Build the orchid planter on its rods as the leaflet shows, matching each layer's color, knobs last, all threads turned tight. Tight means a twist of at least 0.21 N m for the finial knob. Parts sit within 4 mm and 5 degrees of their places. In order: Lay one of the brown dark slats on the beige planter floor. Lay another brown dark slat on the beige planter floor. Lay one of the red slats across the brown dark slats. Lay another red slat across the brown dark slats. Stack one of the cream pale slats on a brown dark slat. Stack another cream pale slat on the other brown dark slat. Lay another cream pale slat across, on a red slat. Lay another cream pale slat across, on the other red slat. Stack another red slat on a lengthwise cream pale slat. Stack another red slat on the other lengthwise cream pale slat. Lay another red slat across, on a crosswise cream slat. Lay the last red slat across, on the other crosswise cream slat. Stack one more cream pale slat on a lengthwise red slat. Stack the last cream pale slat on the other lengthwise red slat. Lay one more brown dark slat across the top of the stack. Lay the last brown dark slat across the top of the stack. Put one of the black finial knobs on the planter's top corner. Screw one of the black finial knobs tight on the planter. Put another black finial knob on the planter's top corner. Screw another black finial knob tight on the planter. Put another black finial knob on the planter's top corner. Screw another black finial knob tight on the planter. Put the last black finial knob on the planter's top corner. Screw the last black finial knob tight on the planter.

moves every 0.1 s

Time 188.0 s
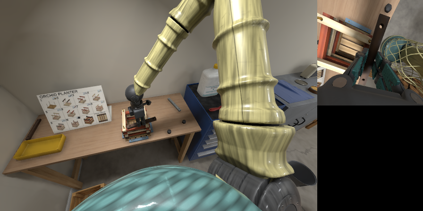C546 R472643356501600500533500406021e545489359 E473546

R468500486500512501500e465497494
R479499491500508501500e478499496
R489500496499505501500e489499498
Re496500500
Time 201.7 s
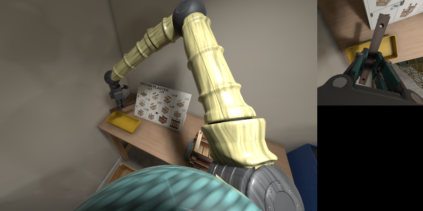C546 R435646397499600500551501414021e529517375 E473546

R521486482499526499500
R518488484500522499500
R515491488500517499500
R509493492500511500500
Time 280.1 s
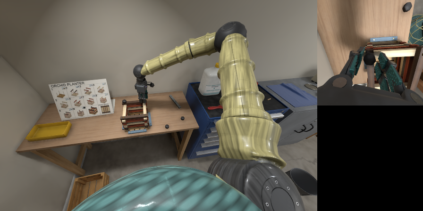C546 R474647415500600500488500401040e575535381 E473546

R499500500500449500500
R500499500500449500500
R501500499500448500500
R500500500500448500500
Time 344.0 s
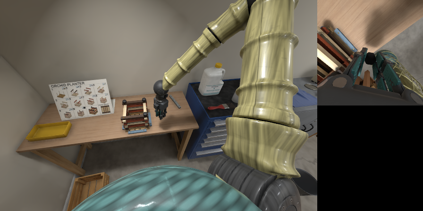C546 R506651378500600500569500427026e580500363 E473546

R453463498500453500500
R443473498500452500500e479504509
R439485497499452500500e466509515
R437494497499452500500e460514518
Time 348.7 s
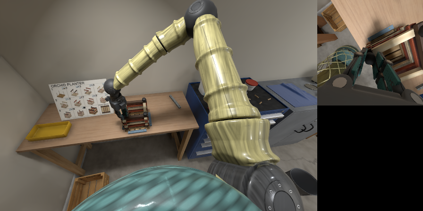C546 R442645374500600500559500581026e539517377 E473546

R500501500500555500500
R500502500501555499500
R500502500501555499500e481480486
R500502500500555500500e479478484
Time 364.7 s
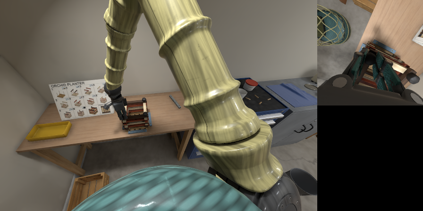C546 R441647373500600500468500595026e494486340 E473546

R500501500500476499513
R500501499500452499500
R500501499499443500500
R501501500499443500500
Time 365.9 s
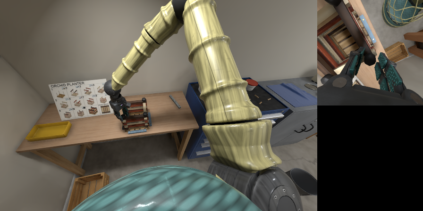C546 R442647373500600500449500414040e528506369 E473546

R499500499499445500500
R500500499499445500500
R500500500500446500500e515519512
R500501500500447500500
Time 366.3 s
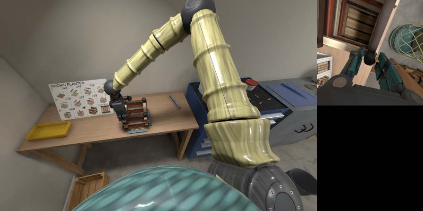C546 R442647373500600500528500404040e536515375 E473546

R499500499500447500500
R499500500499448500500e511515508
R500500500499448500500
R500500500500448500500
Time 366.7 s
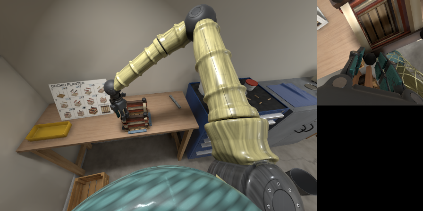C546 R442647374500600500588500452040e541522379 E473546

R499500499500448501500
R500500500500449500500
R500500500500449500500
R500500500500448500500
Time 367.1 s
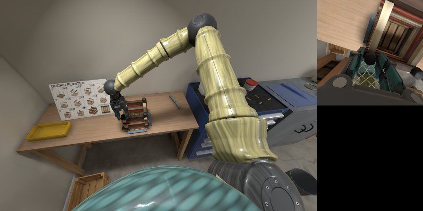C546 R442647374500600500596500528040e545529382 E473546

R500500500500449500500
R500500499500448500500
R500500500500450500460
R500500500500466500500
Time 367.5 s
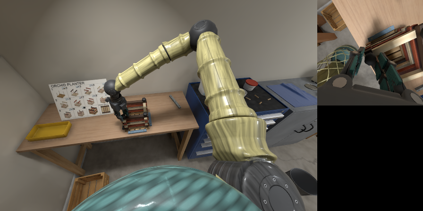C546 R442647374500600500558500582040e547534384 E473546

hold
R499500499500498500500
R499500499500501500500
R499500499500518500500
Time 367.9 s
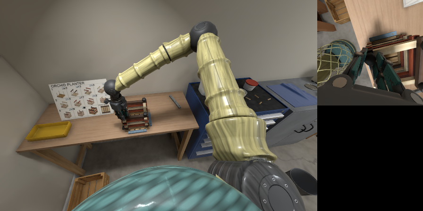C546 R442647374500600500539500592026e548534384 E473546

R499501499500538500500
R499501499500549500500
R499502499500552500500
R499502499500552500500e492487495
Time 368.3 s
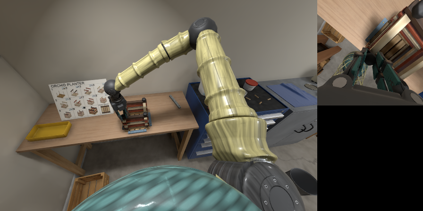C546 R442647374500600500587500549026e546531383 E473546

R499502499500552500500
R499502499500552500500
R499502499500552500500
R499502499500552500500
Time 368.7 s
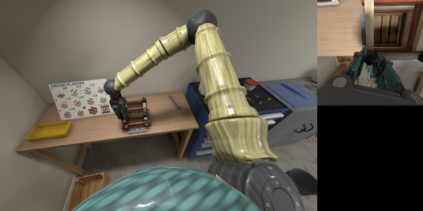C546 R442647374500600500597500474026e542525380 E473546

R499502499500552500500
R499502499500552500500
R499502499500553500500e486482491
R499502499500554500500
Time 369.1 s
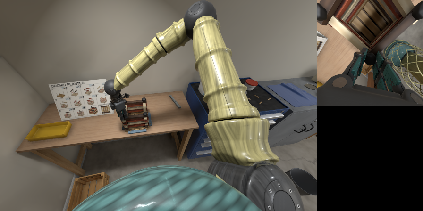C546 R442647374500600500550500413026e538518377 E473546

R499502498500554499500
R499502498500554499500
R500502499500555500500
R500502499500555500500e479479484
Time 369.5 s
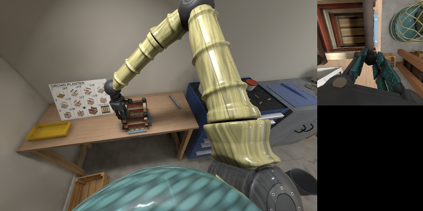C546 R441647374500600500472500404026e532510373 E473546

R500502499500555500500
R500502498500557499500
R500502499500557499500
R500502499500557499500e469477476
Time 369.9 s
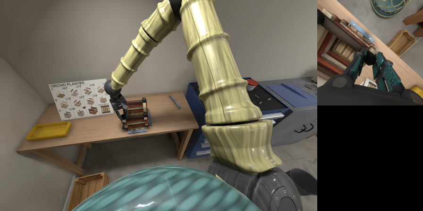C546 R441647373499600500410499456026e523501365 E473546

R500502499501558499500
R500502499501557499500
R500502499501557499500
R500502499500557499500
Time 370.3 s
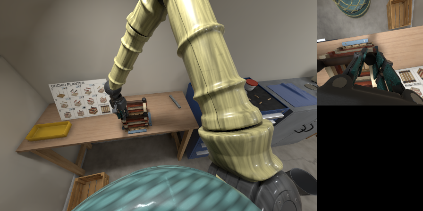C546 R441647373499600500404499529026e509492354 E473546

R500502499500557499500
R500501499501557499500e463487469
R500501499501544499500
R500501500501522499500
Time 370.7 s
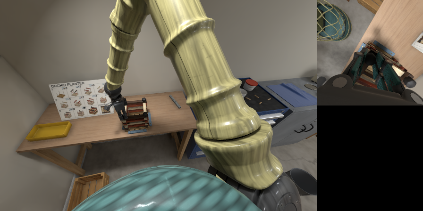C546 R441647373500600500463500593026e497487343 E473546

hold
R500501500500501500500
hold
R500501499500487500513
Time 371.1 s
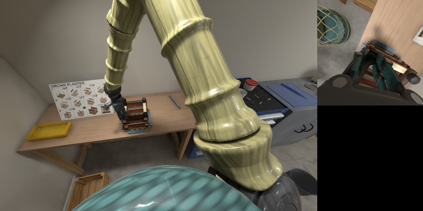C546 R441647373500600500468500595026e496487342 E473546

R500501499500464500500
R500501499499449500500e526510524
R500500500499443500500
R500500500500442500500
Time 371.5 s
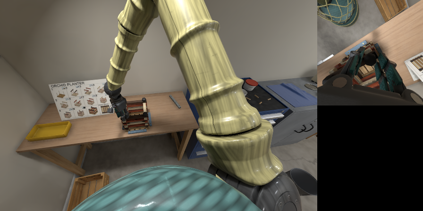C546 R441647373500600500416500554039e506491351 E473546

R500500500500444500500
R500500500500444500500e530519526
R500501500500443500500
R500501499499444500500
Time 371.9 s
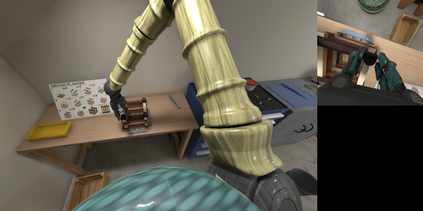C546 R441647373500600500404500472040e519499363 E473546

R500500499499444500500e526523522
R499500500500445500500
R499500499500445500500
R499500499499446500500
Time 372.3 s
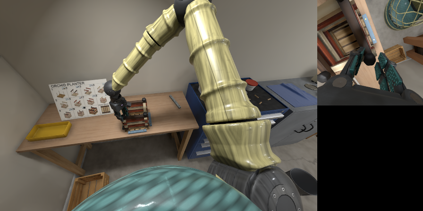C546 R442647373500600500456501410039e530509371 E473546

R500500500499446500500e519521514
R500500500500446501500
R500500499500446501500
R500500499500447500500e512517509
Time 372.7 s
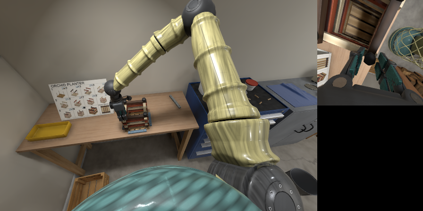C546 R442647373500600500526500403039e538517377 E473546

R499500500500447500500
R499500500499448500500
R500500500500448500500
R500500500500449500500
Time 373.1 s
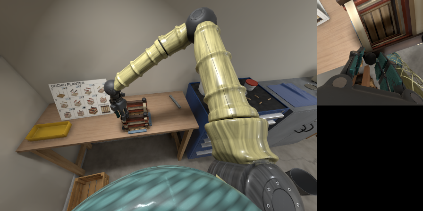C546 R442647374500600500591500459040e542524380 E473546

R500500500500449500500
R499500500500448500500
R500500500500448500500
R500500500500449500500e504508503
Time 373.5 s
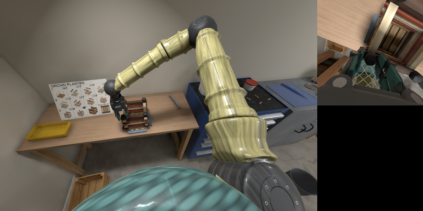C546 R442647374500600500594500535039e546530382 E473546

R500500499500449500500
R499500499500449500500
R500500500500456500460
R500500501500474500500
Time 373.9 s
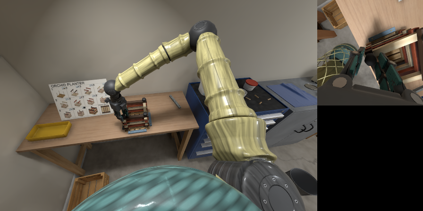C546 R442647374500600500547500588035e547534384 E473546

R500500500
R500500499500499500500
R500500499500506500500
R500500499500526500500
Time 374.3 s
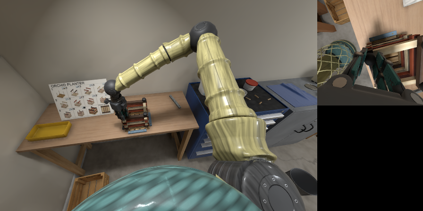C546 R442647374500600500543500590027e548534384 E473546

R500501499500544500500
R499501499500552500500
R499502499500552500500
R499502499500551500500
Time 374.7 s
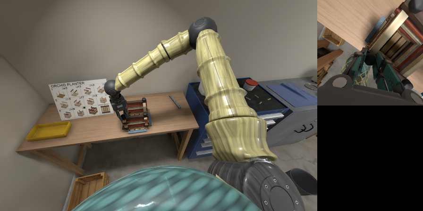C546 R442647374500600500591500540027e545530383 E473546

R500502499500552500500
R500502499500552500500
R500502499500553499500
R499502499500553499500
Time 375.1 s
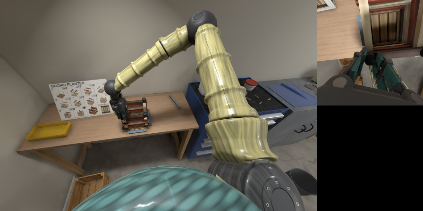C546 R442647374500600500593500464027e543525381 E473546

R499502498500552500500
R499502498500552500500e488484492
R500502498500552500500
R500502498500552500500
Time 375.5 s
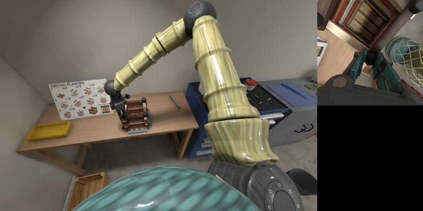C546 R442647374500600500549500413026e538518377 E473546

R499502498500554499500
R499502498500555499500e481480488
R499502498500555500500
R500502498500554500500
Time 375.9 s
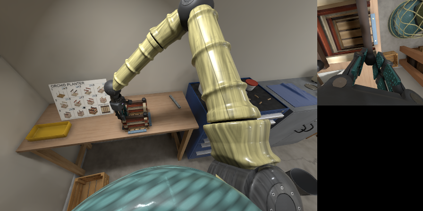C546 R441647374500600500462500408026e532510373 E473546

R500502498500554500500e478479483
R500502498500555500500
R500502498500556500500
R500502499500549499500
